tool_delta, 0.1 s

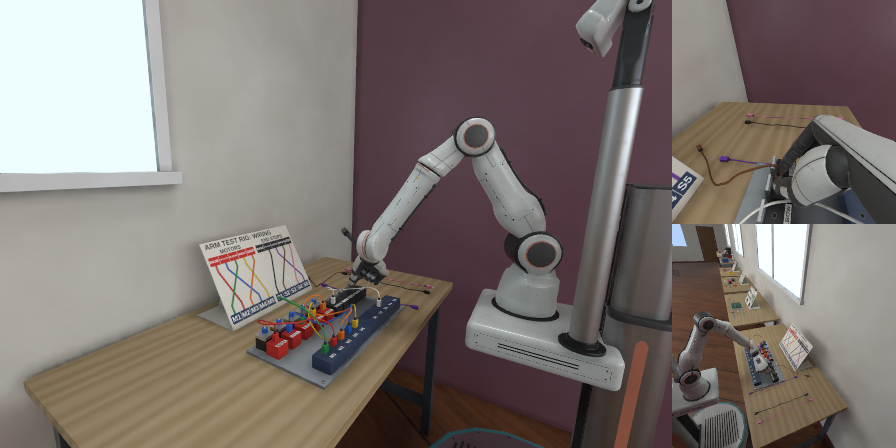R 78 440 1157, -44 81 38, 65 0 76, 0, tips 19 53 177, 22 81 179, 10 65 89, -15 61 79, -31 59 72. Base. Camera 533, 0 19 98, 100 -2 0

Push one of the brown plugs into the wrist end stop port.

R500500500500500500500t505514496i502486496m500500499r500501500l501499501
